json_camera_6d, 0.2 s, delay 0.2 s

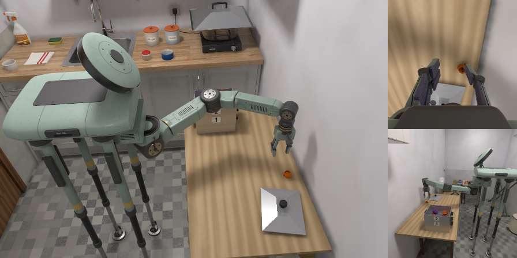R 424 107 1455, 4 75 66, 100 -6 2, 56. Base. Camera 1311, -4 -75 -66
{"arm": {"position": [0.424, 0.107, 1.455], "rotation": [-0.056, -0.654, 0.755, 0.998, -0.064, 0.018], "gripper": 0.056}, "base": [0.000, 0.000, 0.000]}

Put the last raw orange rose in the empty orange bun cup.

{"arm": {"position": [0.463, 0.168, 1.441], "rotation": [-0.055, -0.654, 0.755, 0.998, -0.069, 0.013], "gripper": 0.056}, "base": [0.000, 0.000, 0.000]}
